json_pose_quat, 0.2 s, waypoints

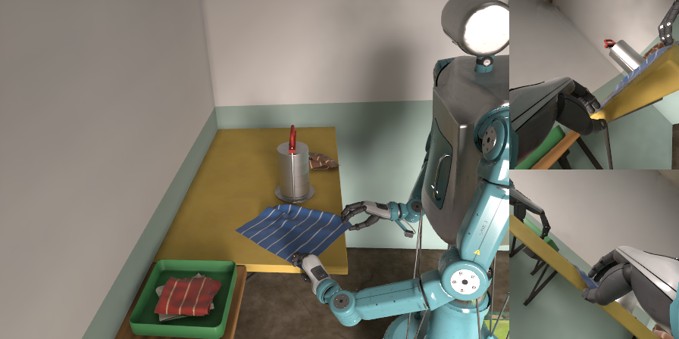R 358 -90 -4, 82 13 -56, 56 9 83, 26, tips 15 28 124, 21 67 125, 4 69 125. L 505 141 -1, 47 -61 -64, -39 51 -77, 24, tips 15 -28 124, 21 -66 125, 4 -67 125. Base. Camera 438 1082 865, 16 -86 -48, -99 -14 -8
{"right": {"position": [0.358, -0.090, -0.004], "rotation": [0.303, 0.572, 0.674, 0.355], "gripper": 0.026, "thumb": [0.015, 0.028, 0.124], "index": [0.021, 0.067, 0.125], "middle": [0.004, 0.069, 0.125]}, "left": {"position": [0.505, 0.141, -0.001], "rotation": [0.136, -0.290, 0.859, -0.400], "gripper": 0.024, "thumb": [0.015, -0.028, 0.124], "index": [0.021, -0.066, 0.125], "middle": [0.004, -0.067, 0.125]}, "base": [0.000, 0.000, 0.000]}

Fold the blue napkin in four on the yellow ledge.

{"right": {"position": [0.362, -0.089, 0.002], "gripper": 0.015, "thumb": [0.015, 0.033, 0.124], "index": [0.021, 0.061, 0.125], "middle": [0.004, 0.058, 0.125]}, "left": {"position": [0.508, 0.139, 0.005], "gripper": 0.016, "thumb": [0.015, -0.032, 0.124], "index": [0.021, -0.061, 0.125], "middle": [0.004, -0.062, 0.125]}}
